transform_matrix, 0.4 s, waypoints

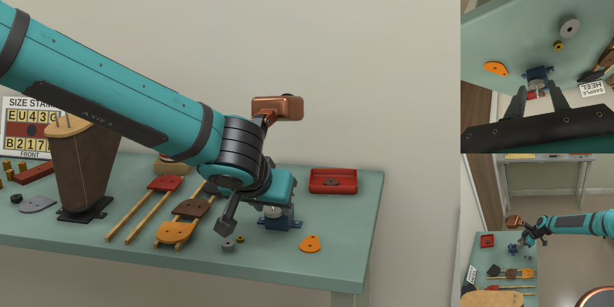R 421 -563 57, 61 -29 -74, 43 90 0, 41. Camera -441 -499 534, 92 0 -40, -3 -100 -7
matrix: -0.663 0.432 0.611 0.421 0.318 0.902 -0.292 -0.563 -0.677 0.001 -0.736 0.057; gripper: 0.041

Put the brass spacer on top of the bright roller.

matrix: -0.644 0.482 0.594 0.407 0.355 0.876 -0.326 -0.539 -0.677 0.001 -0.736 0.069
